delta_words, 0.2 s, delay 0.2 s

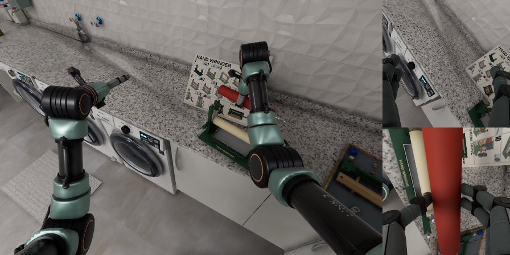R 223 471 561, 18 95 27, 62 -32 72, 36, tips 0 -27 145, 12 27 146, -12 27 147. L -284 372 502, -7 49 87, 87 -40 29, 126, tips 0 75 145, 12 -74 147, -12 -74 147. Base. Head 0 49. Camera 757, 0 75 66, 100 0 0

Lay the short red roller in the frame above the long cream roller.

R right 5 down 3 away 5 tipaway 0 close 15t500527489i500479493m500479493 L right 5 down 2 away 5 tipaway 0 B496503506 E499500
